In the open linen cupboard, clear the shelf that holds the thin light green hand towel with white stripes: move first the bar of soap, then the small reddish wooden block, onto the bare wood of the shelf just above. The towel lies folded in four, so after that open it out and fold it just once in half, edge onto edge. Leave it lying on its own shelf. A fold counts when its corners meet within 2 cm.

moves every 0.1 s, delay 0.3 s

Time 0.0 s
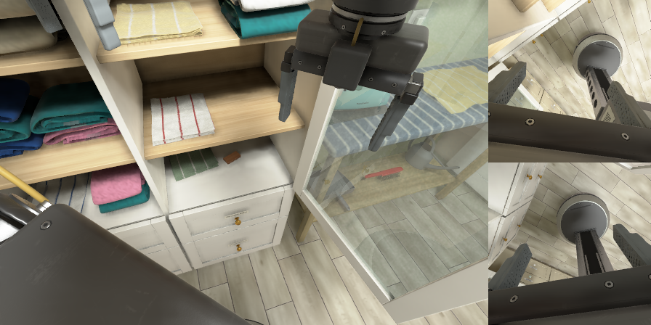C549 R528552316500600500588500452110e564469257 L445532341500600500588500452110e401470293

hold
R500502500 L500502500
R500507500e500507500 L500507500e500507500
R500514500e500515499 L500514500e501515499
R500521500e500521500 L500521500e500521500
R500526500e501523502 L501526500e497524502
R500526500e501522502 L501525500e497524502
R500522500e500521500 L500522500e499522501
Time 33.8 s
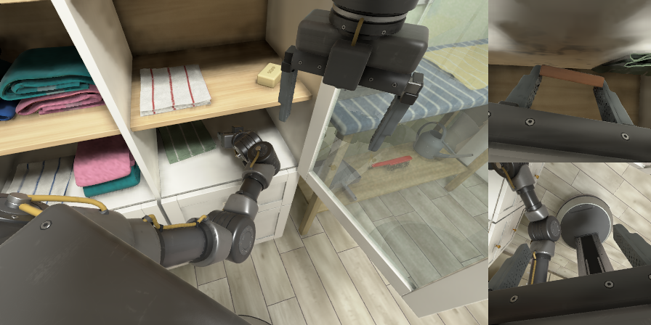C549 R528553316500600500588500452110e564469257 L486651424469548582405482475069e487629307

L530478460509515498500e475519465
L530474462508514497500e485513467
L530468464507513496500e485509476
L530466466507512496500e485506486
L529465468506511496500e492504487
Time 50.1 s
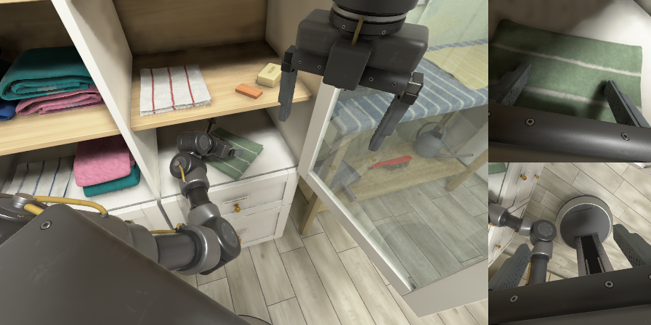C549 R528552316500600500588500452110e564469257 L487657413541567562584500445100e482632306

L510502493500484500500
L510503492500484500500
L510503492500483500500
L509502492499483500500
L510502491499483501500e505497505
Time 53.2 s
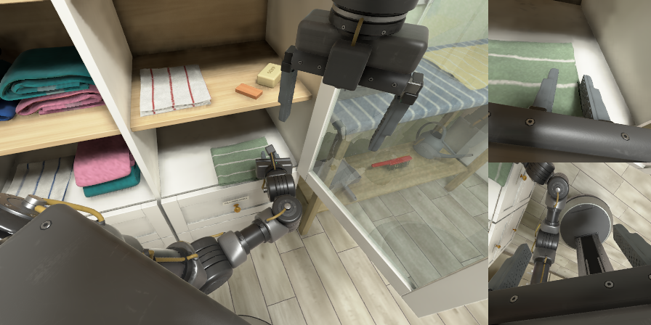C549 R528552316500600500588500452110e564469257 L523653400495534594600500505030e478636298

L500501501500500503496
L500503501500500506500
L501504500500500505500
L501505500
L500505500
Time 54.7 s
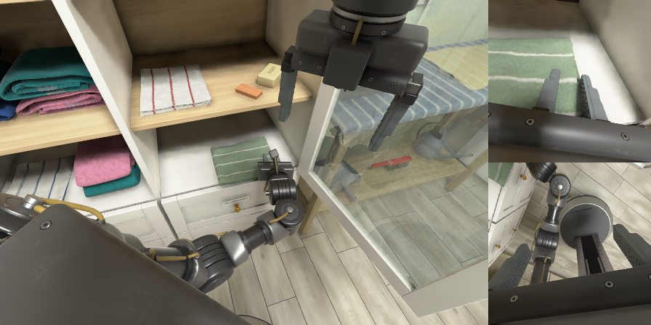C549 R528552316500600500588500452110e564469257 L523657401493533594600506505026e479636299

L497501500499500501496
L496501500
L496501500500500500494
L496501500500500500494
L496500500500500500495
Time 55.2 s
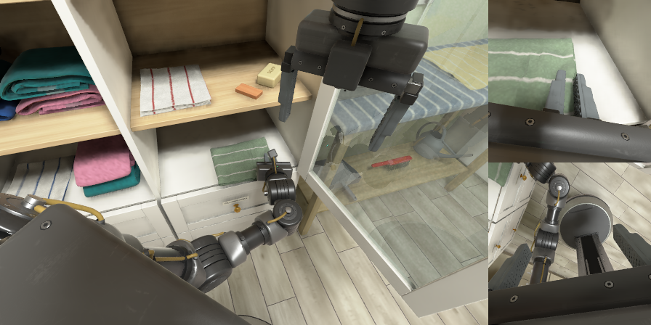C549 R528552316500600500588500452110e564469257 L522657401493533594600507505013e478636299

hold
hold
hold
hold
hold
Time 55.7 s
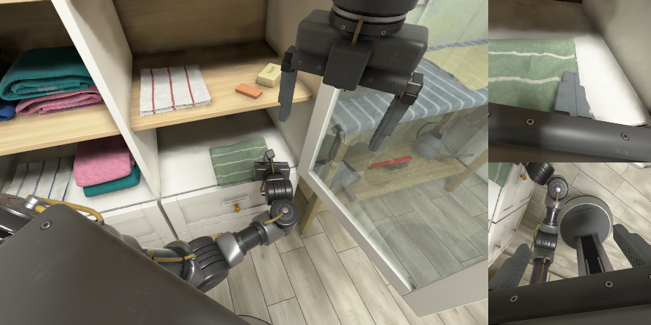C549 R528552316500600500588500452110e564469257 L520657401493533594600506505000e476637298

hold
L500501500
L501501500
L502501500
L505501501
L509501503
L510501503
L508501502
L505501501
hold
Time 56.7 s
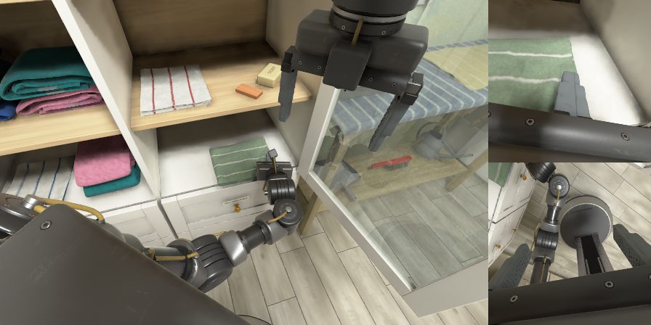C549 R528552316500600500588500452110e564469257 L523657402493533594600506505000e479635299

hold
hold
L501498500
L501494500499500499528
L499492499499500496500
L498492497499501494500
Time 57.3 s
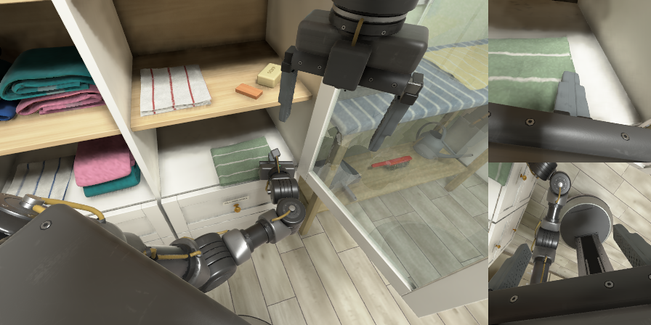C549 R528552316500600500588500452110e564469257 L524657402493533594600506505000e480635300

L497495497500501495500
L498496499
hold
hold
hold
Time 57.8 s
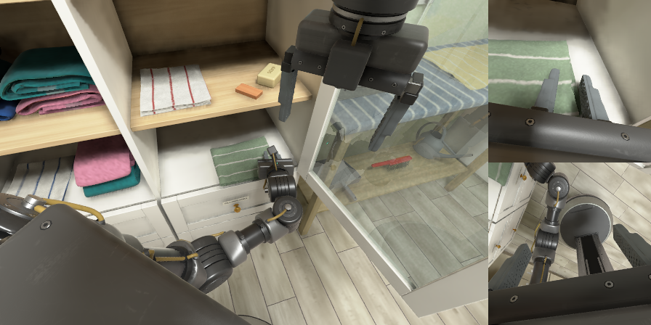C549 R528552316500600500588500452110e564469257 L524653401496534594600500504028e478636298

hold
L499501499500499498503
L498502499501499496500
L499504499
L499505499
L500505500500500499500
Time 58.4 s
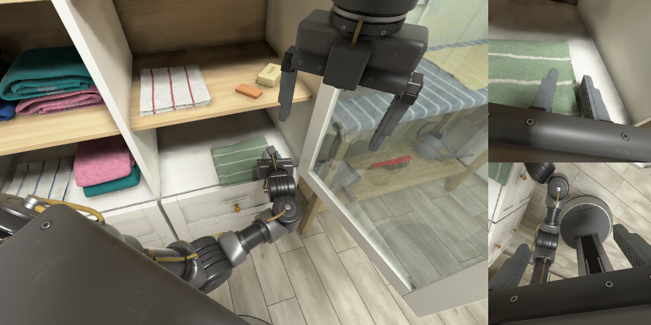C549 R528553316500600500588500452110e564469257 L523654401496534594600497505031e478637298

L500505500
L500505500
L500504500
hold
hold
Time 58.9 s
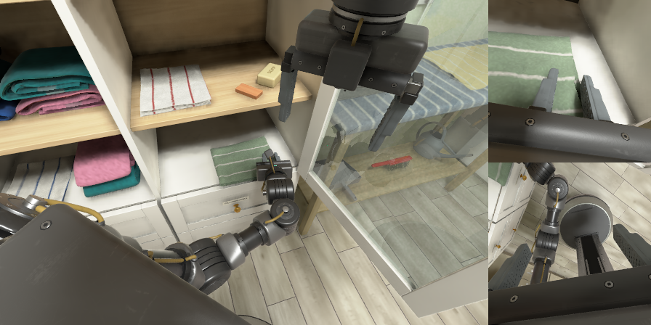C549 R528553316500600500588500452110e564469257 L523656400497533594600495505031e477637297

L499501500500500500494
L497501500500500500490
L496501500500500500490
L495501500499500500490
L496501499499500500490
L496501500500500500491
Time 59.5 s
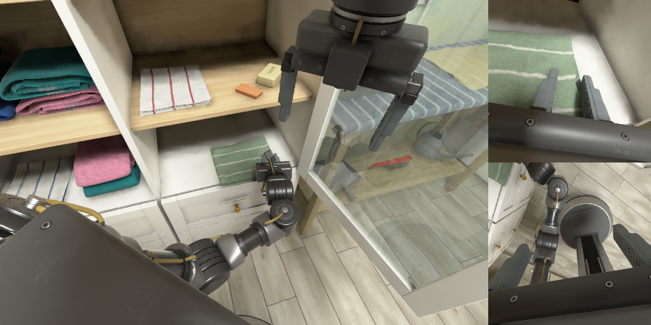C549 R528553316500600500588500452110e564469257 L522657401497533594600495505022e476637297

L496501500500500500495
L496501499500500500495
L497501500
hold
L499501500
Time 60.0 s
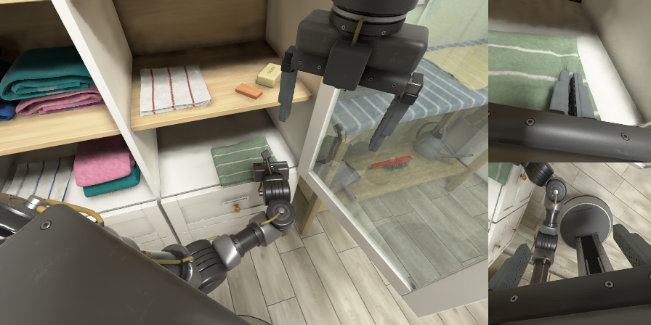C549 R528552316500600500588500452110e564469257 L520657400497533594600495505003e474638297

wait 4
L500502500
L503502501
L507502502
L514502504
L519502506
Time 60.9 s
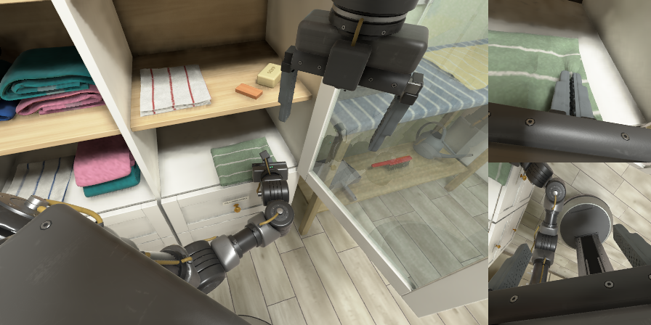C549 R528552316500600500588500452110e564469257 L520657400497533594600495505003e475638297

L517502505
L512502503
L507502501499500500500
L503502501
hold
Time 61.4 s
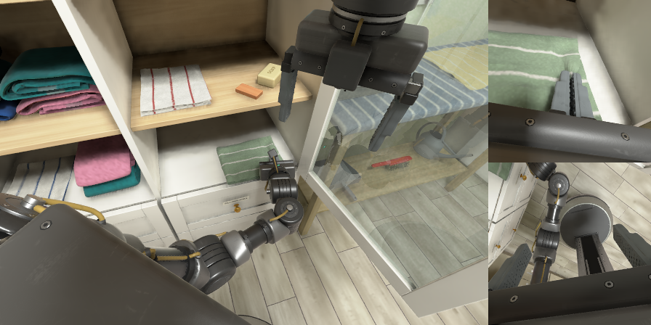C549 R528553316500600500588500452110e564469257 L527657403496533594600496505003e481635299

hold
L500496500
L500491500
L499487500
L499486500
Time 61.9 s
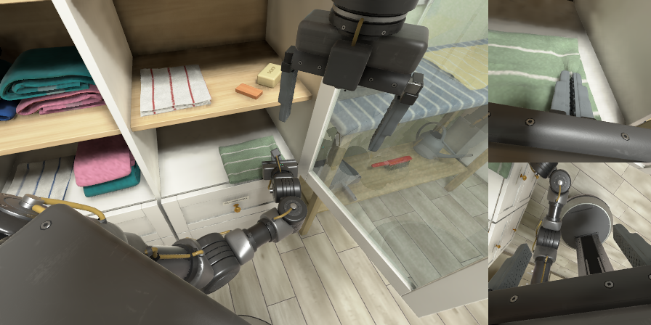C549 R528552316500600500588500452110e564469257 L528656403496533594600496505003e482634299

L499491500
L500496500
hold
hold
L499494499501499498500
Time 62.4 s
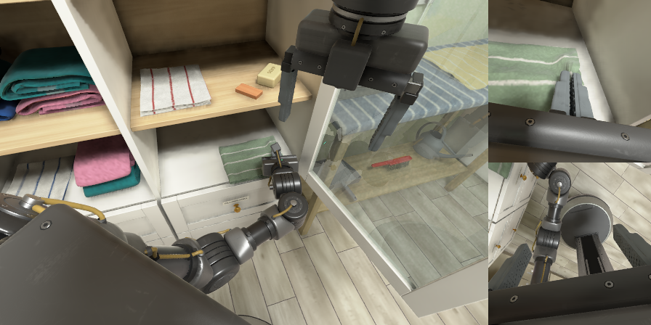C549 R528552316500600500588500452110e564469257 L527651402496534594600496505003e482634299

L497488499501498495500e498500502
L495479498502496491500e497500503
L492471498503494487500e498501502
L487466496505492482500e498502498
L482463495507491479500e495503498
L477463493508490477500e492504497
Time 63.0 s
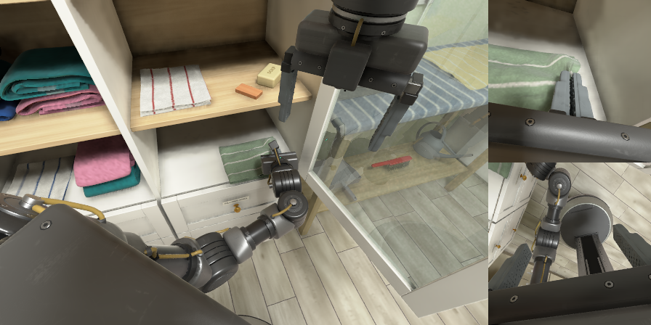C549 R528553316500600500588500452110e564469257 L526645402495532595599486509003e481635300

L473463492509490475500e492505493
L466463491512491476500e490508487
L460465490513491479500e486510484
L454470489513492484500e481511483
L451475488512493487500
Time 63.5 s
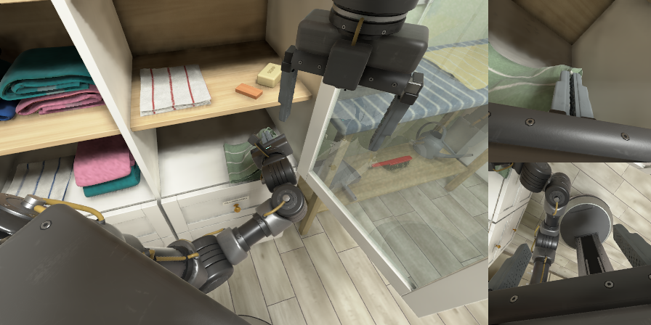C549 R528553316500600500588500452110e564469257 L514625398491521597581445520003e477637296

L449482487510494491500
L448489487508495495500
L448497486505496497500
L448504486502496498500
L448510487499497499500
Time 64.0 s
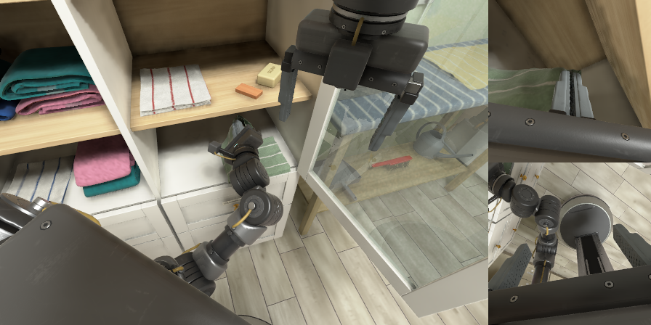C549 R528552316500600500588500452110e564469257 L489612392482505598562423515003e463643288

L450515487497497500500e454503485
L451523486495498501500
L456528487495498502500
L462530488494498502500
L469528489494499502500
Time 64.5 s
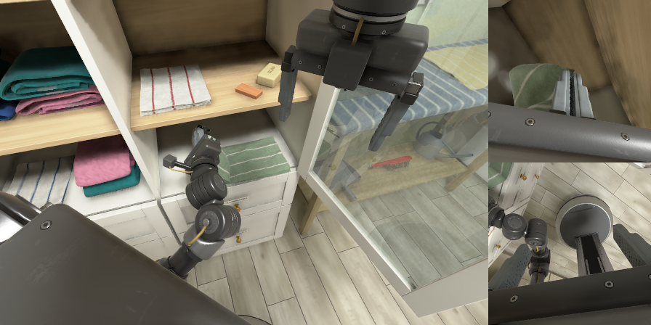C549 R528553316500600500588500452110e564469257 L461617385477505597560422518003e439646280

L478521492496499502500
L486514495497499501500
L494506498
hold
L500500500
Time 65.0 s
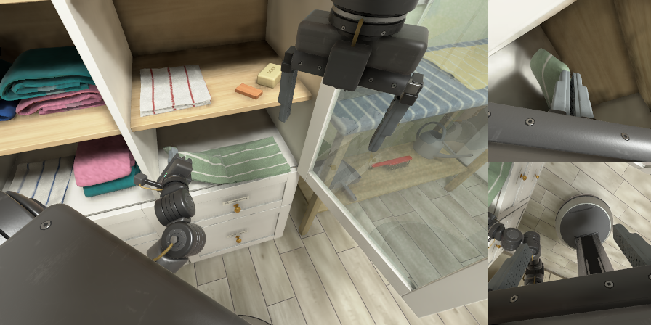C549 R528553316500600500588500452110e564469257 L445630379475513596562426526003e422643272

hold
hold
hold
hold
hold
hold
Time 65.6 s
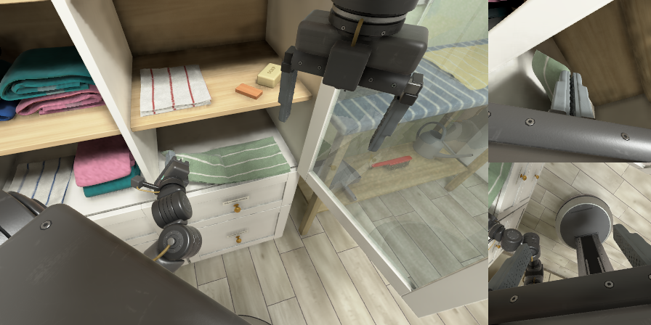C549 R528553316500600500588500452110e564469257 L444631379474514596562426527003e422643272

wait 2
L498505500499500501500
L496511499498500501500
L494520498496500502500
L492528498495500504500
L492530497494501505500e487496497
L494528496494501506500e489497498
L496527496494501507500
